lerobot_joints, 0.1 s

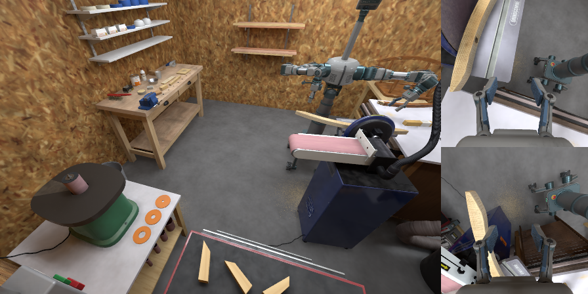R joints 104 51 -85 103 -80 102 -20, 475 -248 1085, 0 1 -100, -96 29 0, 66. L joints 114 75 -101 104 -57 73 -47, 467 314 1097, 17 -55 -81, -96 -29 -1, 66. Torso joints 358. Base. Camera 1977 -527 1764, -72 -24 -66, -30 95 -2
{"right_j1.pos": 103.6, "right_j2.pos": 50.9, "right_j3.pos": -84.9, "right_j4.pos": 102.7, "right_j5.pos": -79.5, "right_j6.pos": 101.5, "right_j7.pos": -19.7, "right_grip.pos": 69, "left_j1.pos": 114.4, "left_j2.pos": 75.3, "left_j3.pos": -100.8, "left_j4.pos": 103.8, "left_j5.pos": -57.2, "left_j6.pos": 73.5, "left_j7.pos": -46.5, "left_grip.pos": 69, "t1.pos": 357.6, "forward.pos": 0.0, "left.pos": 0.0, "turn_left.pos": 0.0}

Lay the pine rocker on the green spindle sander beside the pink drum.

{"right_j1.pos": 102.4, "right_j2.pos": 46.7, "right_j3.pos": -85.4, "right_j4.pos": 95.5, "right_j5.pos": -81.6, "right_j6.pos": 100.7, "right_j7.pos": -21.6, "right_grip.pos": 69, "left_j1.pos": 110.6, "left_j2.pos": 68.9, "left_j3.pos": -100.3, "left_j4.pos": 91.7, "left_j5.pos": -55.3, "left_j6.pos": 74.6, "left_j7.pos": -54.6, "left_grip.pos": 69, "t1.pos": 357.6, "forward.pos": 0.0, "left.pos": 0.0, "turn_left.pos": 0.0}
